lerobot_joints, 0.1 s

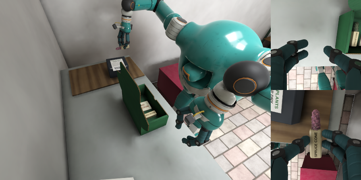R joints 127 138 -89 132 -76 87 -69, 314 -455 127, 19 0 -98, 1 -100 0, 20, tips 0 -19 145, 12 19 146, -12 18 147. L joints 99 85 -50 126 -80 86 -28, 446 202 135, 22 -16 -96, -12 -98 14, 29, tips 0 23 145, 12 -23 146, -12 -22 146. Torso joints 396. Base. Camera 690 300 530, -38 -61 -70, -85 53 0
{"right_j1.pos": 126.6, "right_j2.pos": 137.6, "right_j3.pos": -89.0, "right_j4.pos": 132.0, "right_j5.pos": -75.9, "right_j6.pos": 87.2, "right_j7.pos": -69.0, "right_grip.pos": 16, "right_thumb_x.pos": 0.0, "right_thumb_y.pos": -19.2, "right_thumb_z.pos": 145.2, "right_index_x.pos": 11.5, "right_index_y.pos": 19.1, "right_index_z.pos": 146.2, "right_middle_x.pos": -11.5, "right_middle_y.pos": 17.7, "right_middle_z.pos": 146.8, "left_j1.pos": 99.0, "left_j2.pos": 84.9, "left_j3.pos": -49.7, "left_j4.pos": 126.3, "left_j5.pos": -80.3, "left_j6.pos": 86.5, "left_j7.pos": -28.1, "left_grip.pos": 23, "left_thumb_x.pos": 0.0, "left_thumb_y.pos": 23.5, "left_thumb_z.pos": 145.0, "left_index_x.pos": 11.5, "left_index_y.pos": -22.6, "left_index_z.pos": 146.2, "left_middle_x.pos": -11.5, "left_middle_y.pos": -22.5, "left_middle_z.pos": 146.1, "t1.pos": 395.9, "forward.pos": 0.0, "left.pos": 0.0, "turn_left.pos": 0.0}

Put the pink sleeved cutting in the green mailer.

{"right_j1.pos": 126.4, "right_j2.pos": 135.8, "right_j3.pos": -88.4, "right_j4.pos": 132.9, "right_j5.pos": -75.8, "right_j6.pos": 86.8, "right_j7.pos": -66.1, "right_grip.pos": 4, "right_thumb_x.pos": 0.0, "right_thumb_y.pos": -15.0, "right_thumb_z.pos": 143.7, "right_index_x.pos": 11.5, "right_index_y.pos": 15.9, "right_index_z.pos": 145.4, "right_middle_x.pos": -11.5, "right_middle_y.pos": 13.3, "right_middle_z.pos": 144.9, "left_j1.pos": 99.0, "left_j2.pos": 84.9, "left_j3.pos": -49.7, "left_j4.pos": 126.3, "left_j5.pos": -80.3, "left_j6.pos": 86.5, "left_j7.pos": -28.1, "left_grip.pos": 23, "left_thumb_x.pos": 0.0, "left_thumb_y.pos": 23.6, "left_thumb_z.pos": 145.0, "left_index_x.pos": 11.5, "left_index_y.pos": -22.3, "left_index_z.pos": 146.1, "left_middle_x.pos": -11.5, "left_middle_y.pos": -22.6, "left_middle_z.pos": 146.0, "t1.pos": 395.9, "forward.pos": -0.1, "left.pos": 0.1, "turn_left.pos": 0.0}
